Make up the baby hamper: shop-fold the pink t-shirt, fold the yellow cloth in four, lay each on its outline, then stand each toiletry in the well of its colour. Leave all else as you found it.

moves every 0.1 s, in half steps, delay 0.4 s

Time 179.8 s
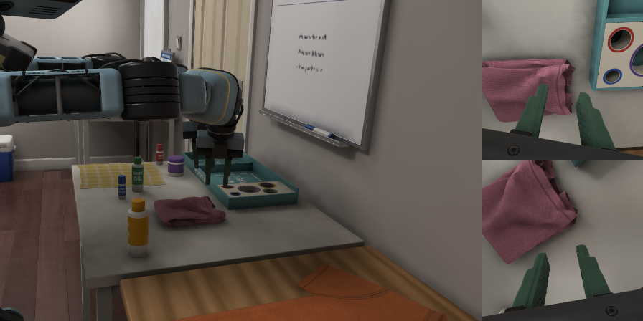C515 R489584510498599515600501506033e464522432 L478587549510598483599493513033e401529586

R449498475497522503500 L491494475504524501500
R445498475496522501500 L494494470504526501500
R442500474496524501500 L493498467504526501500
R442496474496524501500 L498494463504524501500
R439498470497522503500 L498494458506524500500
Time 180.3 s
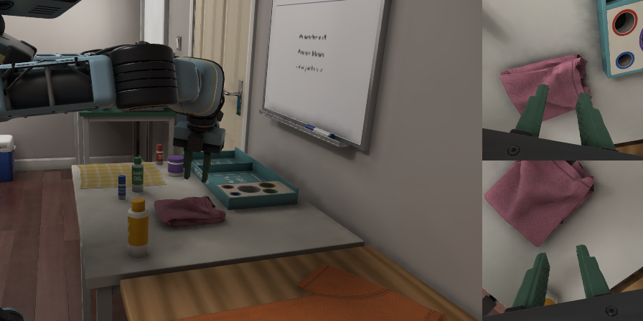C515 R477581503496599512598506483033e463515423 L474583546504599486599494490033e401525586

R437498471497522503500e495482479 L499494456506524500500
R437498471497522503500e493478481 L501496453504526499500
R437498471496522501500 L503496453504526499500
R438498473496524501500 L503496453504524501500
R440498472496524501500 L504496450504524501500
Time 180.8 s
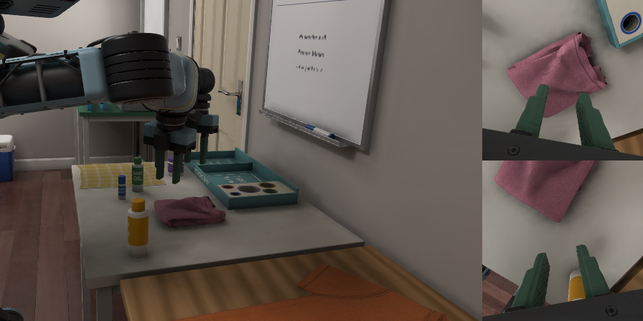C515 R461580496497599510592506462033e463512416 L473582536501600490594496467033e404524580

R441500472497522503500 L504498452504524501500
R445500475497522503500 L505496454504524501500
R445498477496522501500e496482499 L504496456504524501500
R450498477496522501500e494478502 L505498458504526501500
R455500480496524501500 L505498460504526501500
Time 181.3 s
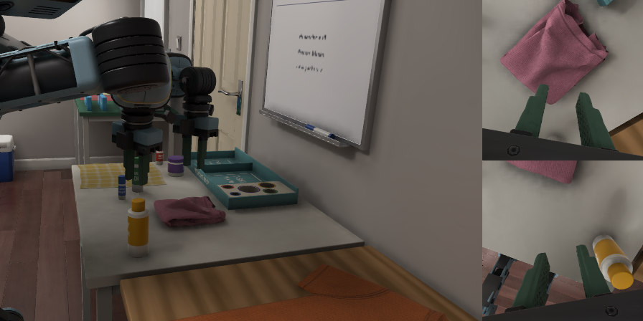C515 R444580489498600508582506443033e461507412 L473581523499600494584497446033e409523571

R460500482497524503500 L505500465504524501500
R462500483497522503500 L504500469504524499500
R468500488496522501500 L503500473506524498500
R475500490496522501500 L503498478506524500500
R485500493498522501500 L504498486504526501500
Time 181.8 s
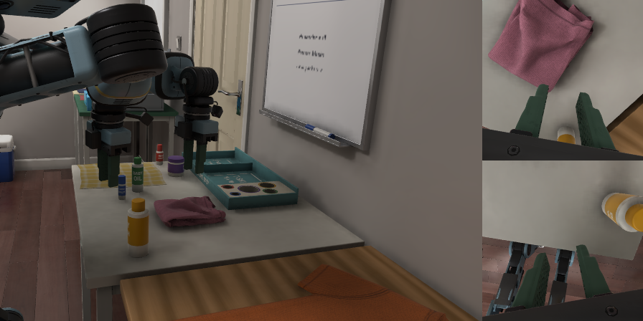C515 R431580483499600506568505427033e460503412 L474580512497600498569501428033e413522559

R490500495498522501500 L504500492504524501500
R495500498498514501500 L501500496502514499500
hold
L501500502500500500500
hold
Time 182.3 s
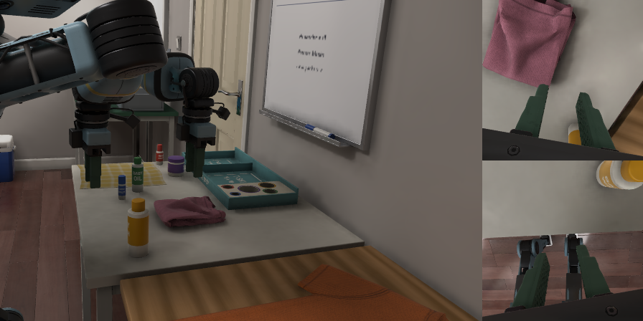C515 R424580480498600504551504414033e459501413 L475580506498600503551504414033e415522552

hold
hold
B500502500
B500504499
B500508499
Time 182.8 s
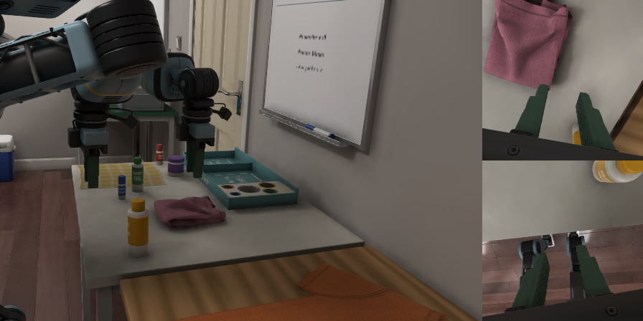C515 R424580480498600503547504412033e459501414 L475580506498600504548504412033e415522551

B500511498
B500514498
B500517497
B499520497
B499523497
B500526497
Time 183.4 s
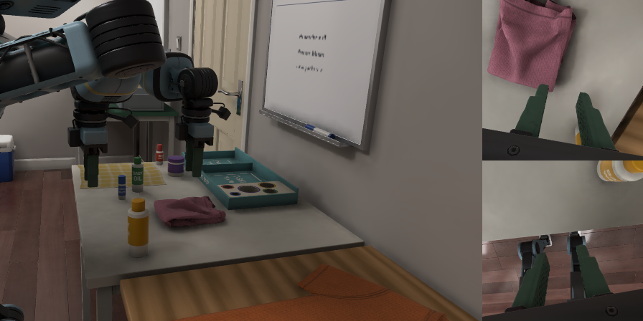C515 R423580482498600503547504412033e458501416 L475580507498600504547505412033e414522553

B500528496
B499530495
B499532495
B499534495
B500536495
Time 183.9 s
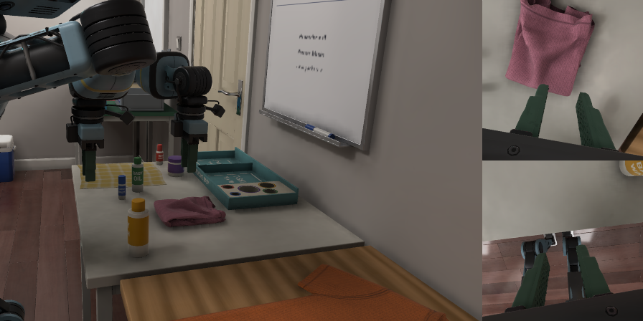C515 R418580492498600503546504411033e453501425 L470580517498600504546505412033e411522563

B500537494
B500538494
B499539494
B499540494
B499540494
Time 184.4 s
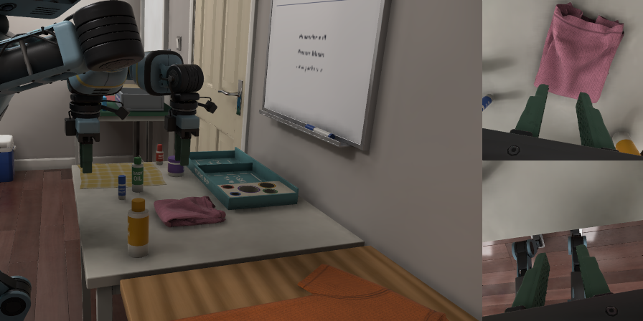C515 R412580506498600503545504411033e445501439 L464580530498600504545505411033e405522577

B499540494
B499539494
B500539494
B500538495
B499537495
